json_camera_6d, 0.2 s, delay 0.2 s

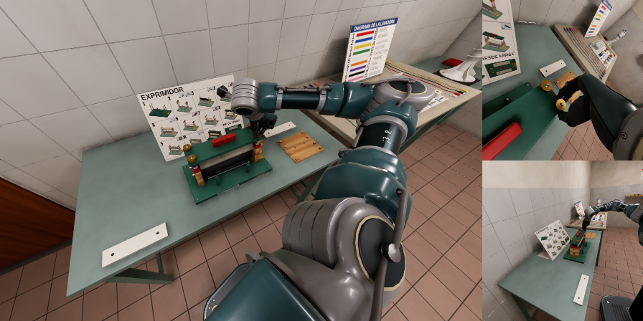R 65 -107 609, 0 62 79, 63 -61 48, 19, tips 5 29 123, 24 62 125, 6 64 125, -10 43 56, -22 42 51. Base. Head -43 52. Camera 605, 0 -62 -79
{"arm": {"position": [0.065, -0.107, 0.609], "rotation": [-0.777, -0.495, 0.388, 0.629, -0.612, 0.479], "gripper": 0.019, "thumb": [0.005, 0.029, 0.123], "index": [0.024, 0.062, 0.125], "middle": [0.006, 0.064, 0.125], "ring": [-0.010, 0.043, 0.056], "little": [-0.022, 0.042, 0.051]}, "base": [0.000, 0.000, 0.000], "head": [-0.751, 0.900]}

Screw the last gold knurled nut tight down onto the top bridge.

{"arm": {"position": [0.066, -0.106, 0.608], "rotation": [-0.857, -0.402, 0.323, 0.516, -0.675, 0.527], "gripper": 0.030, "thumb": [0.011, 0.022, 0.123], "index": [0.024, 0.069, 0.125], "middle": [0.006, 0.072, 0.125], "ring": [-0.010, 0.042, 0.060], "little": [-0.022, 0.041, 0.054]}, "base": [0.000, 0.000, 0.000], "head": [-0.750, 0.900]}
